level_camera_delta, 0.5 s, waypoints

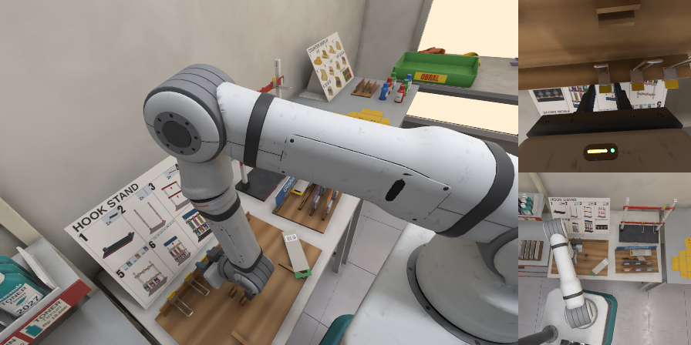R -204 627 374, -68 55 48, -57 0 -82, 34. Base. Camera 1415, -5 64 76, 100 8 0

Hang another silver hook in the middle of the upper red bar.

R500500500500500500489 B500500500
